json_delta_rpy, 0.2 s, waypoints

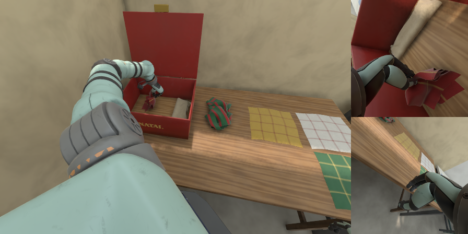R 437 -217 893, 0 0 -100, 87 49 0, 39, tips 13 14 105, 18 66 105, 3 66 105. L 336 693 888, -13 40 -91, -70 61 37, 0, tips 13 -27 104, 18 -38 104, 4 -36 104. Base. Head 54 49. Camera 54 65 1479, 36 54 -76, 81 -58 -3

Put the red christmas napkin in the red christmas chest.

{"right": {"position": {"x": 0.3, "y": 0.2, "z": -0.3}, "thumb": {"thumb_x": 0.1, "thumb_y": -0.2, "thumb_z": 0.0}, "index": {"index_x": 0.0, "index_y": 0.1, "index_z": 0.0}, "middle": {"middle_x": 0.0, "middle_y": 0.1, "middle_z": 0.0}}, "left": {"position": {"x": 9.1, "y": -8.6, "z": -11.1}, "rotation": {"roll": -0.3, "pitch": -0.3, "yaw": 0.0}, "thumb": {"thumb_x": 2.9, "thumb_y": -26.8, "thumb_z": -12.1}, "index": {"index_x": -3.6, "index_y": 16.4, "index_z": -9.2}, "middle": {"middle_x": 0.1, "middle_y": 6.4, "middle_z": -4.0}}, "base": {"forward": -0.1, "left": 0.2, "turn_left": 0.0}, "head": {"pan": -0.1, "tilt": 0.0}}
